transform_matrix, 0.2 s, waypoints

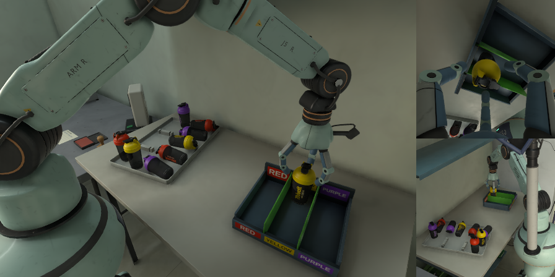R 480 -373 121, 0 0 -100, -100 -7 0, 76, tips 0 -46 146, 40 23 146, -40 23 146. Base. Camera -32 -512 516, 62 59 -51, 67 -74 -5
matrix: 0.072 -0.997 0.004 0.480 -0.997 -0.072 -0.004 -0.373 0.004 -0.003 -1.000 0.121; gripper: 0.076; thumb: 0.000 -0.046 0.146; index: 0.040 0.023 0.146; middle: -0.040 0.023 0.146
base: 0.000 0.000 0.000

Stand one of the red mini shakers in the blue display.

matrix: 0.107 -0.994 0.004 0.475 -0.994 -0.107 -0.003 -0.358 0.004 -0.003 -1.000 0.157; gripper: 0.077; index: 0.041 0.023 0.146
